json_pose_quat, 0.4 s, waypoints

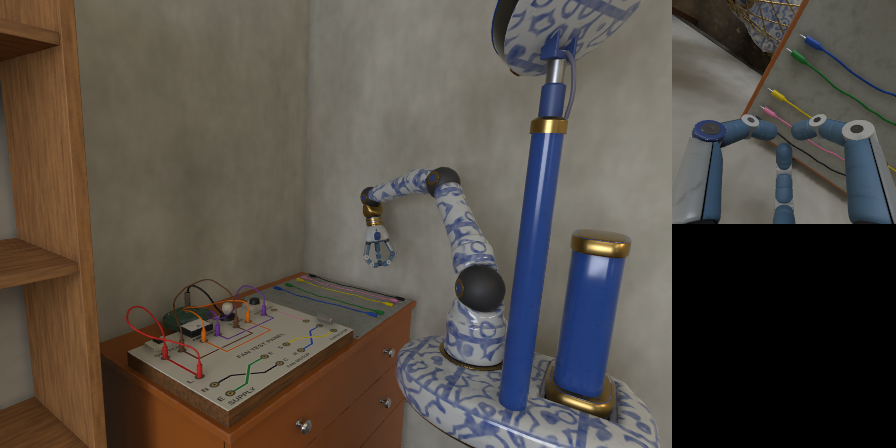R 471 -277 1044, -24 3 -97, 97 4 -24, 18, tips 0 -17 132, 15 9 133, -15 9 132. Base. Camera -158 940 1439, 55 -81 -18, -82 -57 4
{"arm": {"position": [0.471, -0.277, 1.044], "rotation": [0.100, -0.689, -0.714, 0.072], "gripper": 0.018, "thumb": [0.000, -0.017, 0.132], "index": [0.015, 0.009, 0.133], "middle": [-0.015, 0.009, 0.132]}, "base": [0.000, 0.000, 0.000]}

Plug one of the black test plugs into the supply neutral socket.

{"arm": {"position": [0.460, -0.343, 0.979], "rotation": [0.136, -0.687, -0.701, 0.132], "thumb": [0.000, -0.018, 0.133], "middle": [-0.015, 0.009, 0.133]}}
